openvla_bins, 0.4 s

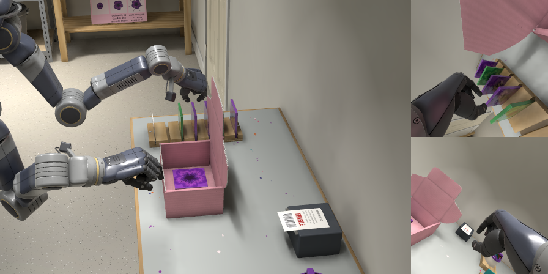R -117 98 1343, 57 55 62, 73 -68 -7, 9, tips 15 29 124, 15 63 125, 6 44 75, -10 40 66, -22 39 60. L -38 -122 1915, -8 45 89, -99 7 -12, 9, tips 15 -29 124, 15 -64 126, 7 -43 74, -10 -40 66, -21 -39 60. Base. Camera 1041, 0 -85 -53

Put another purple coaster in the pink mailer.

128 128 128 128 128 128 25 128 128 128 128 128 128 128 128 128 128 128 128 128 128 128 128 130 129 128 129 127 26 128 128 128 128 128 128 128 128 128 128 128 128 128 128 128 128 128 128
